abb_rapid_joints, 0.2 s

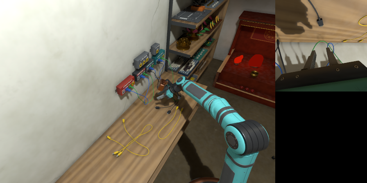R joints 35 7 104 53 56 -93, 742 -294 134, 66 35 -67, -51 86 -6, 35. Camera 213 449 1037, 52 -51 -68, -73 -68 -6
MoveAbsJ [34.8,7.4,104.0,53.1,55.7,-93.5], vmax, fine, tool0;
g_MoveTo 34.8;

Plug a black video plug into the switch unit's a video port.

MoveAbsJ [36.1,9.5,106.9,55.4,58.4,-100.5], vmax, fine, tool0;
